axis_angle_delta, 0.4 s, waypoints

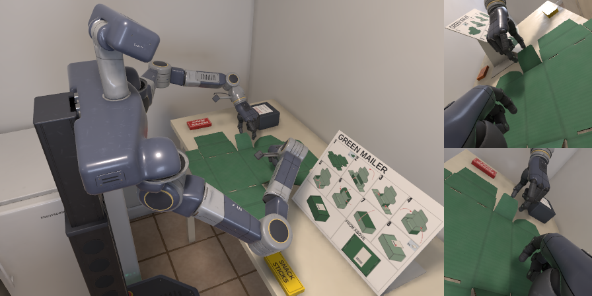R 541 27 75, 6 16 -99, 28 95 17, 48, tips 14 2 120, 15 86 120, 6 44 75, -10 40 67, -21 39 60. L 550 262 75, 5 -15 -99, -22 96 -16, 47, tips 13 -3 120, 15 -86 120, 6 -44 75, -10 -41 66, -21 -39 60. Base. Camera -25 -803 881, 32 74 -59, 92 -38 2

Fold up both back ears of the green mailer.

right position: -0.1 5.2 -1.2; rotation: 0.98 -0.21 0.04 7.6; gripper: 2.9; thumb: 0.2 1.5 -0.3; index: 0.0 -0.9 -0.2; middle: 0.0 0.0 -0.3; ring: 0.0 0.0 -0.3; little: 0.0 0.0 -0.3
left position: -0.3 -5.4 -1.1; rotation: -0.99 -0.16 0.01 8.0; gripper: 2.9; thumb: 0.2 -1.3 -0.2; index: 0.0 0.9 -0.2; middle: 0.0 0.0 -0.3; ring: 0.0 0.0 -0.3; little: 0.0 0.0 -0.3
base: 0.0 0.0 0.0
